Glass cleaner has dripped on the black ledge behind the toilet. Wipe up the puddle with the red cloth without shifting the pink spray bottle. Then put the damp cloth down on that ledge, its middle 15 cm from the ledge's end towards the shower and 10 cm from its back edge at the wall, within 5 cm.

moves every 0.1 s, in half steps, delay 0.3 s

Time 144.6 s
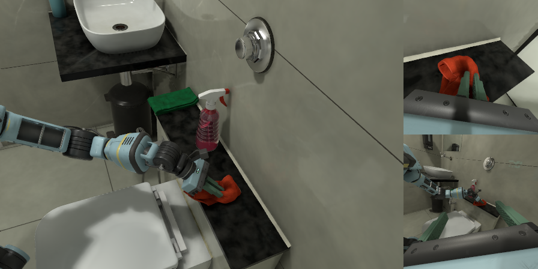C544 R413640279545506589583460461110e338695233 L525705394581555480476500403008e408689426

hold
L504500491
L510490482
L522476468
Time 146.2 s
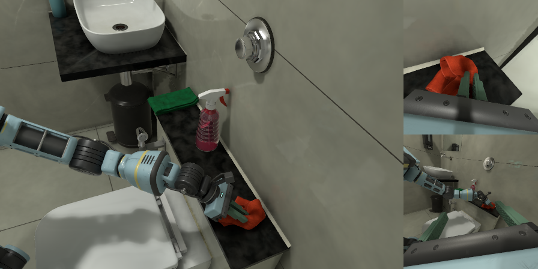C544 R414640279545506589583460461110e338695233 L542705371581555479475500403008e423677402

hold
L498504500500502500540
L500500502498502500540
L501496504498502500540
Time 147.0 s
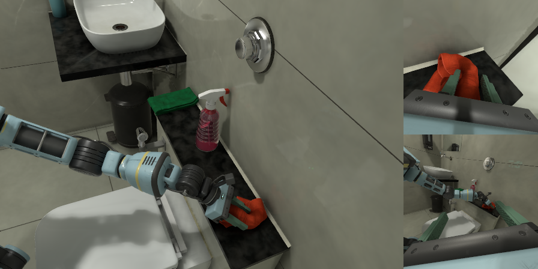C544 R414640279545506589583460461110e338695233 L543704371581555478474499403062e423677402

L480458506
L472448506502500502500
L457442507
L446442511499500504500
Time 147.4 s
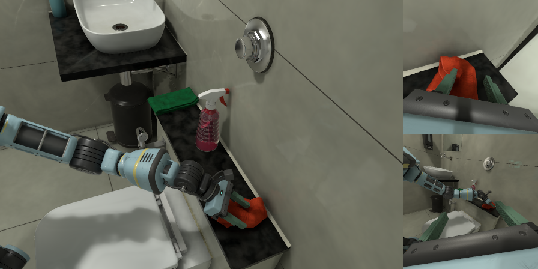C544 R414640279545506589583460461110e338695233 L540698372581555478474500403062e422678406

L439450509
L439456507
L452470506502500502500
L470482504
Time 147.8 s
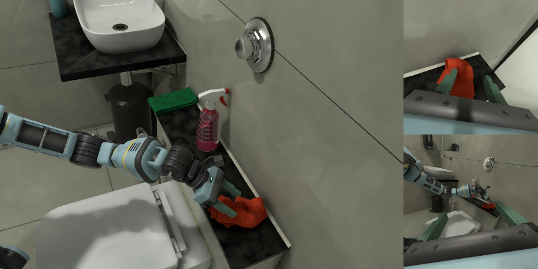C544 R414640279545506589583460461110e338695233 L529686374580556478474499403062e419681414

L487492501
hold
hold
hold
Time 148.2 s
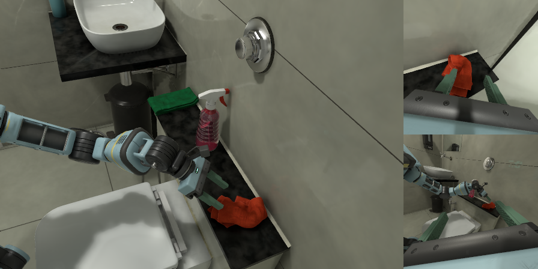C544 R414640279545506589583460461110e338695233 L522681375579557479474500403062e416683418

L500500500
hold
hold
hold
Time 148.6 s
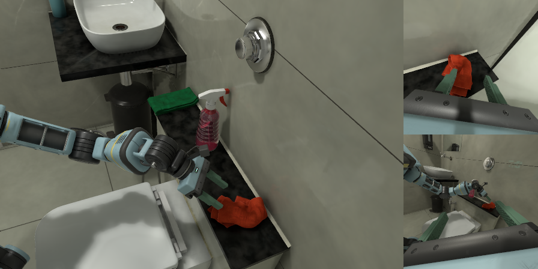C544 R414640279545506589583460461110e338695233 L522681375579557479474500403062e416683418

hold
hold
hold
hold
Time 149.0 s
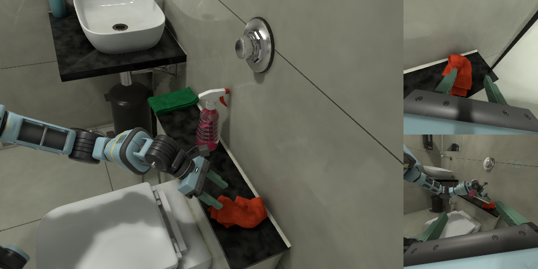C544 R414640279545506589583460461110e338695233 L522681375579557479474500403062e416683418

hold
hold
hold
hold
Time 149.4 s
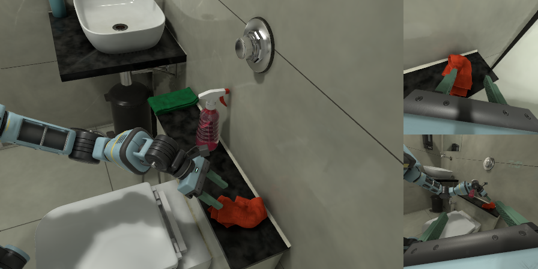C544 R414640279545506589583460461110e338695233 L522681375579557479474500403062e416683418

hold
hold
hold
hold
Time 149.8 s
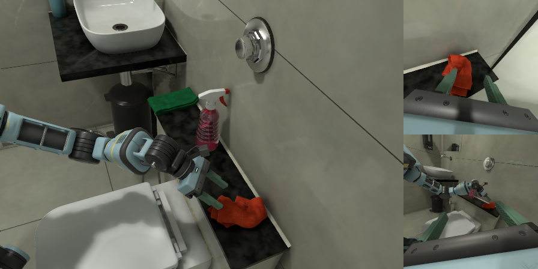C544 R414640279545506589583460461110e338695233 L522681375579557479474500403062e416683418

done
